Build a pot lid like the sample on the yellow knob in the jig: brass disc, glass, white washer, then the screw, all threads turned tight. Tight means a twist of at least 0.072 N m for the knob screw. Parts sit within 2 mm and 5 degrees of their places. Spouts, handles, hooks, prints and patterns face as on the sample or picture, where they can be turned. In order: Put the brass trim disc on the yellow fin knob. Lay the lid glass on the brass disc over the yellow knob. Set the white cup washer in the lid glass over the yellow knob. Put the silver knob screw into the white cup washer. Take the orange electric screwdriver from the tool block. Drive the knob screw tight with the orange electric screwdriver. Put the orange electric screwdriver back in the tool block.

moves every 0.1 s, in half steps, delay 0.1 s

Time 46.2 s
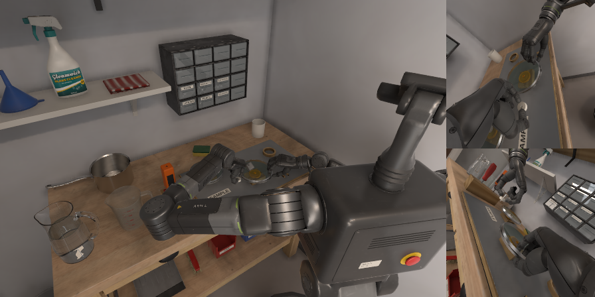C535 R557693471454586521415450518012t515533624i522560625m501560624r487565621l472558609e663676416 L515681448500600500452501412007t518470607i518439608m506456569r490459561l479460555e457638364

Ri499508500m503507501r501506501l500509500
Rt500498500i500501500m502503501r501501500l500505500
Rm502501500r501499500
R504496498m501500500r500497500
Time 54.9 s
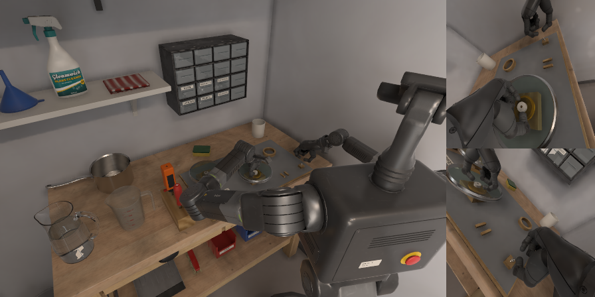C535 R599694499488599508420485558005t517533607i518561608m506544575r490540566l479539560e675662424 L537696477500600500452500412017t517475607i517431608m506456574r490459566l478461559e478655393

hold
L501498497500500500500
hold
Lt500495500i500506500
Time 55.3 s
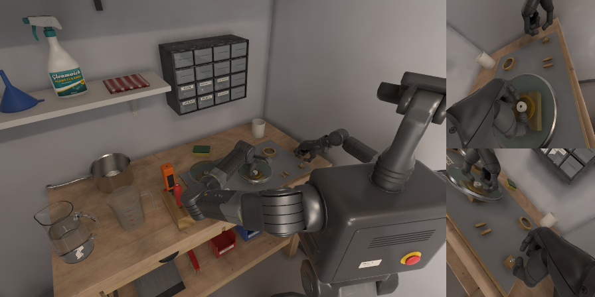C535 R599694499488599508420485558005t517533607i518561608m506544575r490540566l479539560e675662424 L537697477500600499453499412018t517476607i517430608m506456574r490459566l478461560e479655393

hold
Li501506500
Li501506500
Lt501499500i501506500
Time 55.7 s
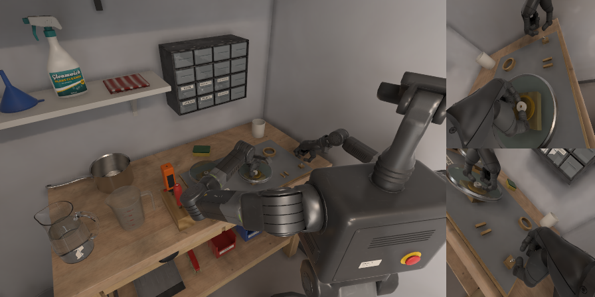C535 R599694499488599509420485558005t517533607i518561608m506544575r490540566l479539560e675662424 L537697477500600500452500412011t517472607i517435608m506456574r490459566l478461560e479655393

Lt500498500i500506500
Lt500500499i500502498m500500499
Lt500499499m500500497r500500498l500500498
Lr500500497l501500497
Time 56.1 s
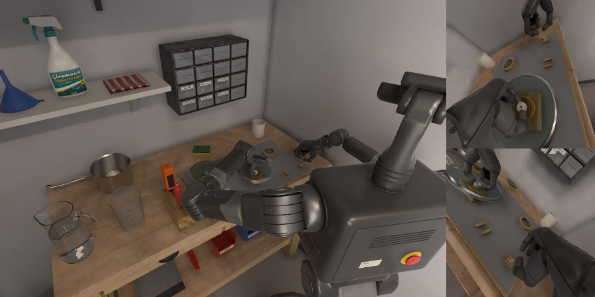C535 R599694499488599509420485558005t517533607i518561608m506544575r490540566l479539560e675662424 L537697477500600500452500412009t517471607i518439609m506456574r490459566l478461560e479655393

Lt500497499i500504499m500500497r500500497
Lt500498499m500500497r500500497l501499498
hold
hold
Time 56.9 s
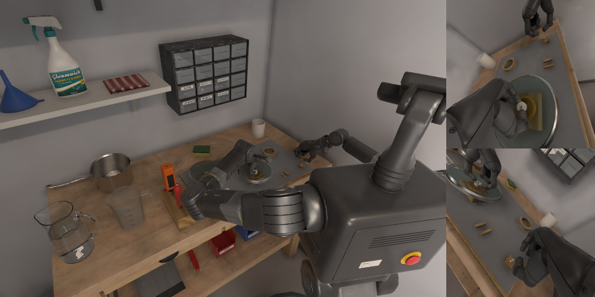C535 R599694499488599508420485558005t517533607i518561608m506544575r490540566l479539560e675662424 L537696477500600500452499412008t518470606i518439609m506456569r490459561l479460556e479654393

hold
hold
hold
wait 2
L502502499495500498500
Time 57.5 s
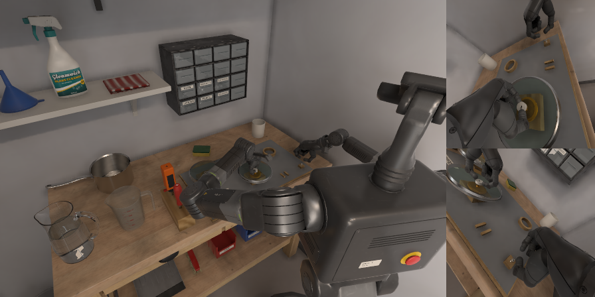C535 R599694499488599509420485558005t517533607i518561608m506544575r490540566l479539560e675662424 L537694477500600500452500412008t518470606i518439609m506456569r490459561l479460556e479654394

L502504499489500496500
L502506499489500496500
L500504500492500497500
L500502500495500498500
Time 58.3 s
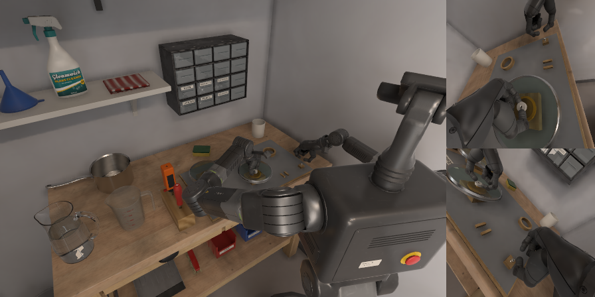C535 R599694499488599509420485558005t517533607i518561608m506544575r490540566l479539560e675662424 L537696477503600491452493412008t518470606i518439609m506456569r490459561l479460556e480654396

L502506499
L501506497
L499502498t499499500i501504498l500500499
L499500498t500499500i500501499l500500499
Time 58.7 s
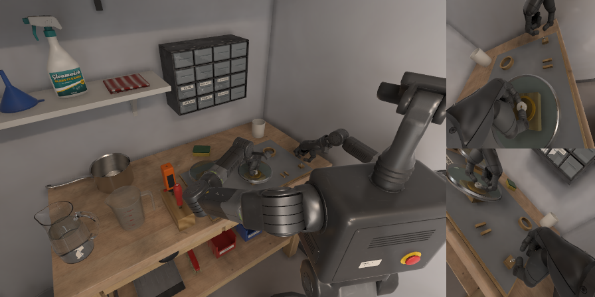C535 R599694499488599508420485558005t517533607i518561608m506544575r490540566l479539560e675662424 L537697477503600491452493412008t518470606i518439609m506456569r490459561l479460556e480654396

Lt500501500i500499500l500500501
Lt500502500i500498500l500500501
Lt500503500i500498500
Lt500503500i500497500
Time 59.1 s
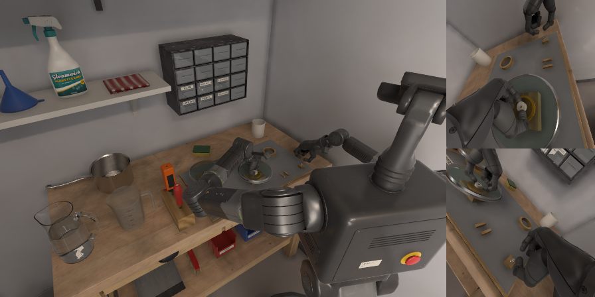C535 R599694499488599509420485558005t517533607i518561608m506544575r490540566l479539560e675662424 L537697477502600491452493412009t518471606i518438609m506456569r490459561l479460556e480654396

Lt499504500i499494499m500500502r500500502l500500501
Lt499502500m500500504l500500502
Lm500500504r500500502l501501503
Lm500500503r500500502
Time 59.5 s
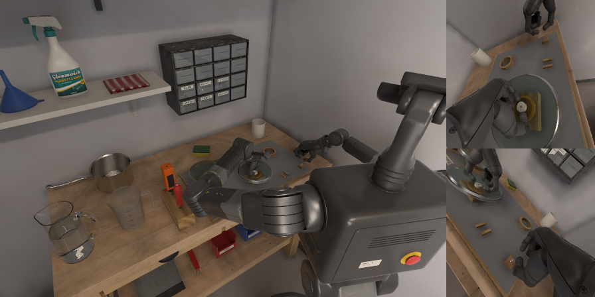C535 R599694499488599509420485558005t517533607i518561608m506544575r490540566l479539560e675662424 L537697477503600491452493412016t517475606i517432608m506456572r490460563l478460557e480654396

Lr500500502l500500501
Lr500500502l500500501
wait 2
R502510499 L501480497
R502522499499500498500 L498462496
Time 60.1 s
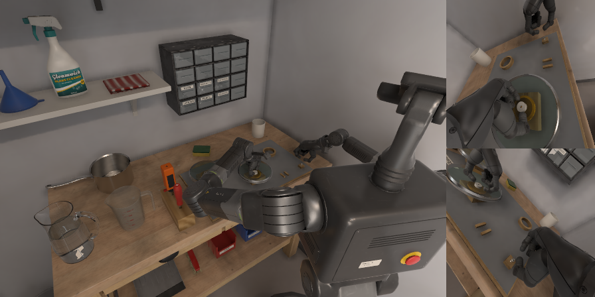C535 R599694499488599508420485558005t517533607i518561608m506544575r490540566l479539560e675662424 L537697477503600491452493412016t517475606i517431608m506457574r490460566l479461560e480654396

R501528497 L490448491502500499500
R501526497 L477446482504502498500
R501522497 L454448466510506498500
R501516497 L433452453515510495500
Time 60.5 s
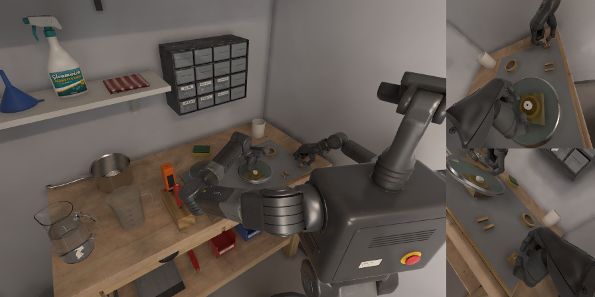C535 R599700499489599508420486558005t517533607i518561608m506544575r490540566l479539560e674664423 L534687475503600493451495413016t517475606i517431608m506457574r490460566l479461560e478651395

R501510497 L420466442519510494500
R499506498 L412480438518510492500
R499502498 L414494440518510492500
L424502446516510493500
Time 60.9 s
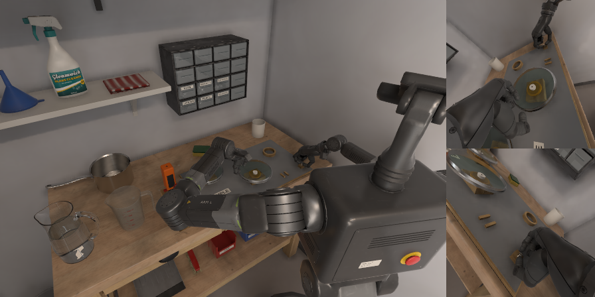C535 R599703499489599508420486558005t517533607i518561608m506544575r490540566l479539560e674665423 L517681464507600506445509417016t517475606i517431608m506457574r490460566l479461560e464646377

L442506458512508497500
L461504471508506499500
L480502485
L490500491502502499500
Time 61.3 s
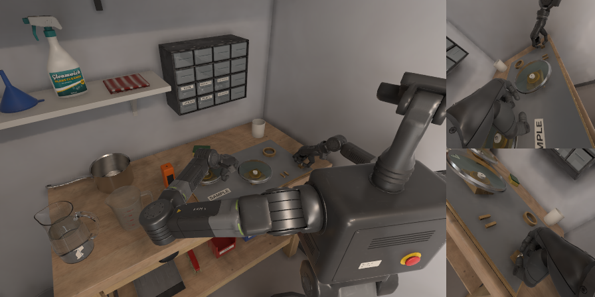C535 R599703499489599508420486558005t517533607i518561608m506544575r490540566l479539560e673665423 L506682457510599514441517421016t517475606i517431608m506457574r490460566l479461560e457640361

hold
hold
hold
hold
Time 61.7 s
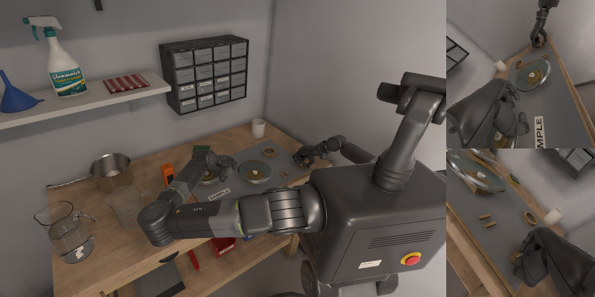C535 R599703499489599508420486558005t517533607i518561608m506544575r490540566l479539560e673665423 L505683456510598514441517421016t517475606i517431608m506457574r490460566l479461560e457639359

hold
hold
hold
R504498498 L504498498
hold
hold
L504496498
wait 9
Rt500505500i500495500
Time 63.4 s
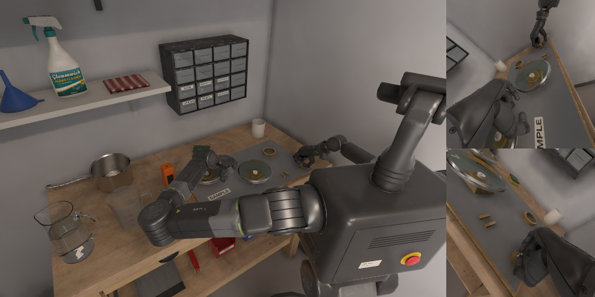C535 R599703499489599508420486558005t517533607i518561608m506544575r490540566l479539560e673665423 L506683456510598514441517421016t517475606i517431608m506457574r490460566l479461560e457639360

hold
Ri500495500
Rt500498499i500499499
Ri500499499m500500499r500500499l500500499
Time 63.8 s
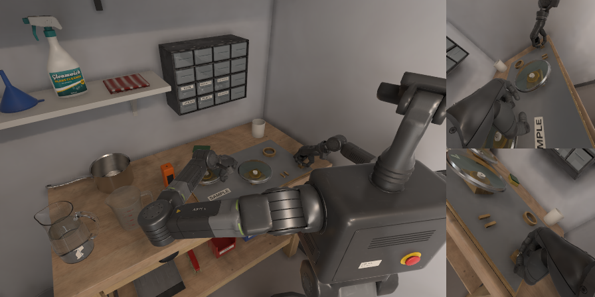C535 R599703499489599508420486558000t517536607i518557609m506544574r490540566l479539560e673665423 L506683456510598514441517421016t517475606i517431608m506457574r490460566l479461560e457639360

Rt500500499i500498499m500500498l500500498
Rm500500498r500500498
Rm500500498
hold
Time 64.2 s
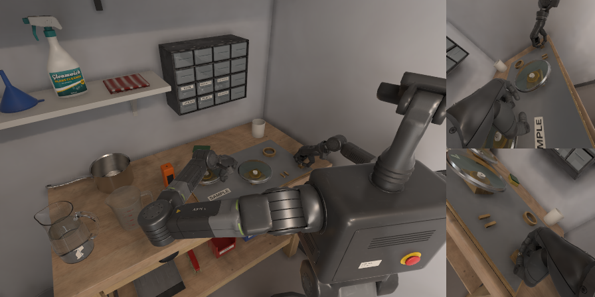C535 R599703499489599508420486558000t517535606i519556608m506544572r490540564l479539558e673665423 L506683456510598514441517421016t517475606i517431608m506457574r490460566l479461560e457639360

Rl500500499
hold
hold
R501490497
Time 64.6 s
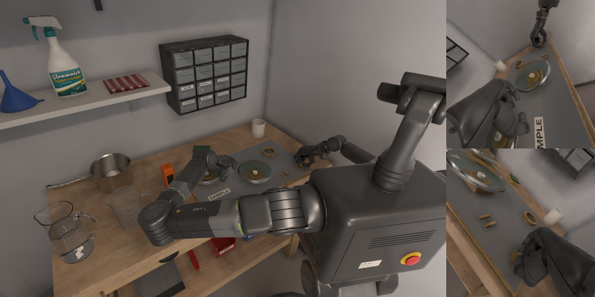C535 R599703499489599508420486558000t517535606i519556608m506544571r490540564l478539557e673665423 L506683456510598514441517421016t517475606i517431608m506457574r490460566l479461560e457639360

R501484497
R502480499
R501480497
R498480496
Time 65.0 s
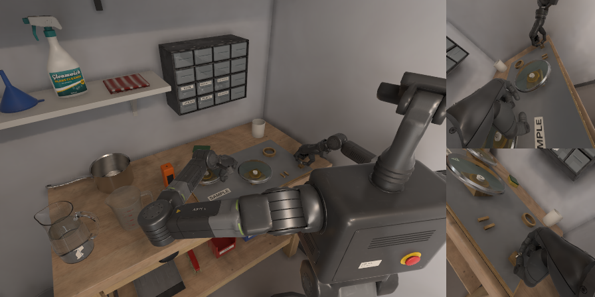C535 R599701499489599508420486558000t517535606i519556608m506544571r490540564l478539557e674664423 L506683456510598514441517421016t517475606i517431608m506457574r490460566l479461560e457639360

R496478495
R491470495500496500500
R483458492500492500500
R468448488500488500500
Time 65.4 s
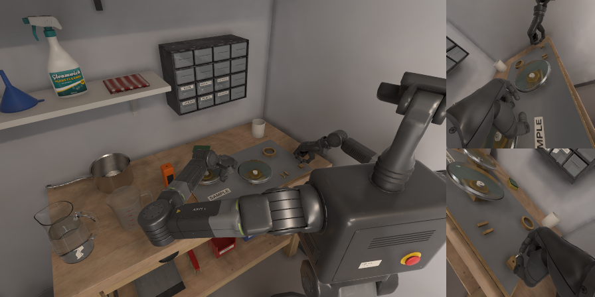C535 R597695499489599508419486557000t517535606i519556608m506544571r490540564l478539557e674663424 L506683456510598514441517421016t517475606i517431608m506457574r490460566l479461560e457639360

R453446482500486500500
R435460476500484500500 L501498497
R424478472500482500500
R417492471501482502500
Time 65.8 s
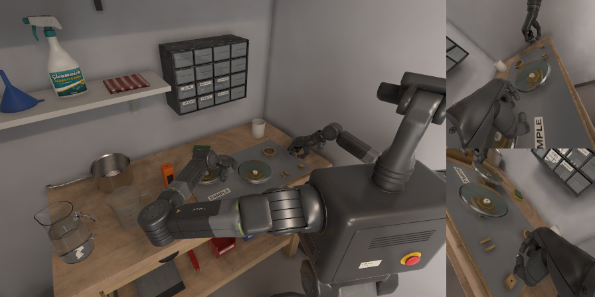C535 R586686495488599507414487549000t517535606i519556608m506544571r490540564l478539557e669660428 L506683456510598514441517421016t517475606i517431608m506457574r490460566l479461560e457639359

R415496472501482502500
R415498470500484500500
R416496469500484500500
R416498469501482502500
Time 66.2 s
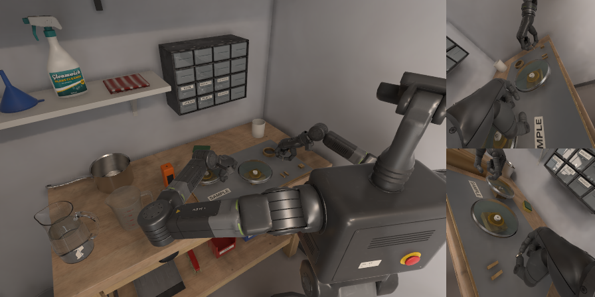C535 R569686489488599505408487538000t517535606i519556608m506544571r490540564l478539557e658660432 L506683456510598514441517421016t517475606i517431608m506457574r490460566l479461560e457639359

R417496471501482502500
R417500471500486500500
R419502470500488500500
R424508472
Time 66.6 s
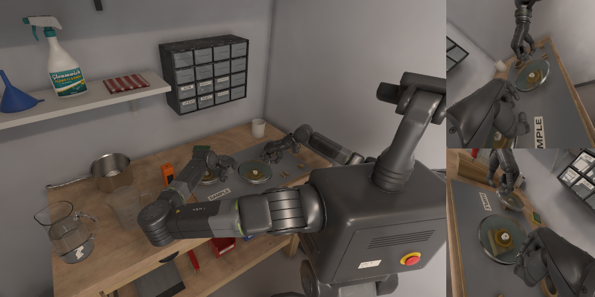C535 R551686483487599504405487527000t517535606i519556608m506544571r490540564l478539557e645659433 L506683456510598514441517421016t517475606i517431608m506457574r490460566l479461560e457639359

R435514476
R451518482
R468514486
R481508491
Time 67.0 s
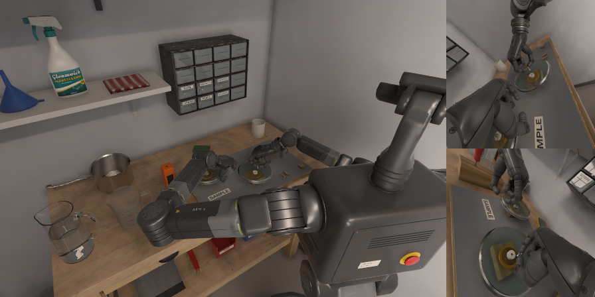C535 R539690479487599504404487525000t517535606i519556608m506544571r490540564l478539557e634659433 L506683456510598514441517421016t517475606i517431608m506457574r490460566l479461560e457639359

R491502495
R498500496
hold
R502498499
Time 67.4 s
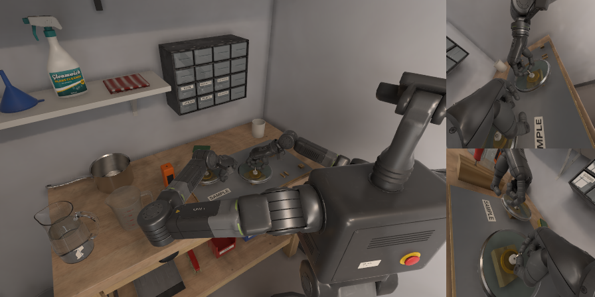C535 R537691478487599504404486525000t517535606i519556608m506544571r490540564l478539557e632659432 L506683456510598514441517421016t517475606i517431608m506457574r490460566l479461560e457639360

hold
hold
hold
R504500498501500506500
R506504499499500512500
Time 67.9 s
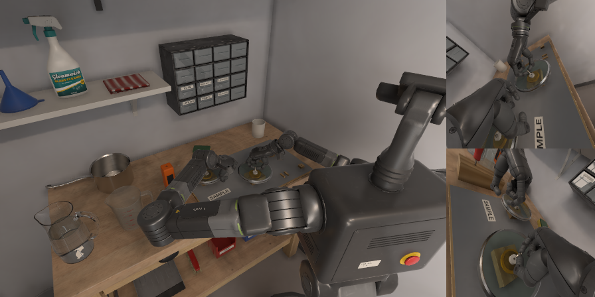C535 R536691478486599504404486525000t517535606i519556608m506544571r490540564l478539557e632659432 L506683456510598514441517421016t517475606i517431608m506457574r490460566l479461560e457639359

R507506501497500512500
R505504502498500510500
R504502500499500507500
hold
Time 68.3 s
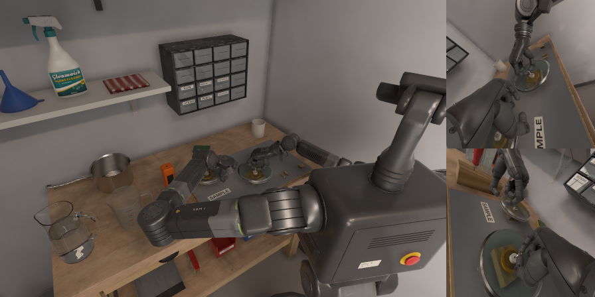C535 R537692478479598502406479525000t517535606i519556608m506544571r490540564l478539557e634662431 L506683456510598514441517421016t517475606i517431608m506457574r490460566l479461560e457639359

hold
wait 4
R501500497
hold
R501500497
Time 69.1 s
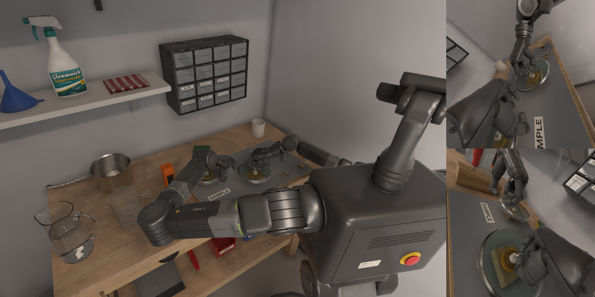C535 R537692478478598502406478525000t517535606i519556608m506544571r490540564l478539557e634662430 L506683456510598514441517421016t517475606i517431608m506457574r490460566l479461560e457639359

R502500499
hold
R502500499
R502500499
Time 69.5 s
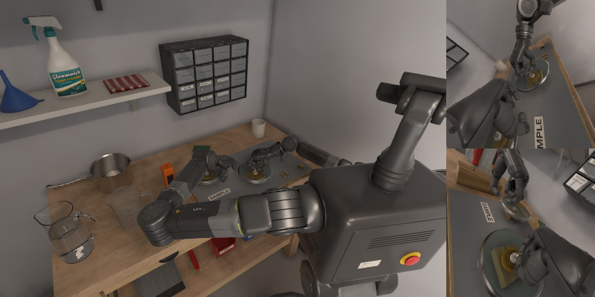C535 R537693478478598502406478525000t517535606i519556608m506544571r490540564l478539557e634662430 L506683456510598514441517421016t517475606i517431608m506457574r490460566l479461560e457639359

R501500497
R501500497
R501500497
R502500499
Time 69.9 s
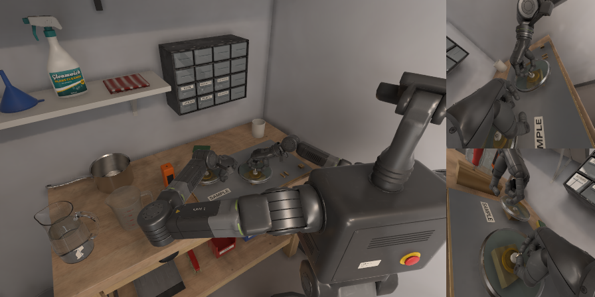C535 R537693478478598502406478525000t517535606i519556608m506544571r490540564l478539557e634663430 L506683456510598514441517421016t517475606i517431608m506457574r490460566l479461560e457639359

R502500499
hold
Rt501501499
hold
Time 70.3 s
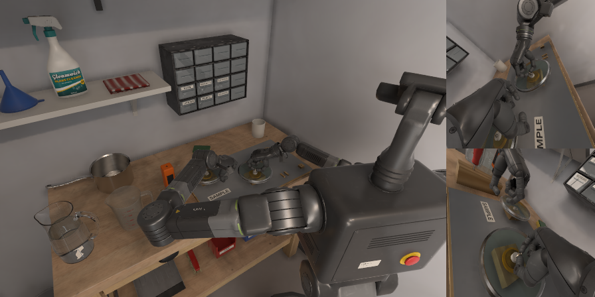C535 R537694478478598502406478525000t517535606i519556608m506544571r490540564l478539557e634663430 L506683456510598514441517421016t517475606i517431608m506457574r490460566l479461560e457639359

hold
Rt500501500
hold
hold
